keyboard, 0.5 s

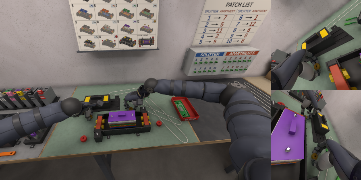R -25 503 448, 0 100 0, -91 0 41, 17, tips 15 32 124, 24 64 125, 6 63 125, -10 40 60, -21 39 54. L -255 503 387, 0 100 0, 27 0 -96, 17, tips 15 -31 124, 24 -64 125, 7 -63 125, -10 -41 60, -21 -40 55. Base. Head -20 39. Camera 518, 0 62 78, 100 0 0

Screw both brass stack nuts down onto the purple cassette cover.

R> r39 x15 ring 0 1 -2 little -1 1 -2 L> r43 x15 ring 0 -1 -3 little 0 -1 -2
